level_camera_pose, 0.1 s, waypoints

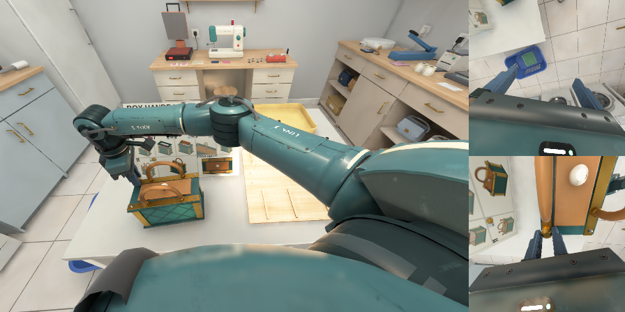R -303 424 313, 0 100 0, 36 0 -93, 20. L -547 148 125, 0 100 0, -39 0 -92, 110. Base. Head -29 46. Camera 574, 0 72 70, 100 0 0
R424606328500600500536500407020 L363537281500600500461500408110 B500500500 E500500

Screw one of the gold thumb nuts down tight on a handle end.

R424606328500600500536500407000 L363537281500600500460500408110 E501500
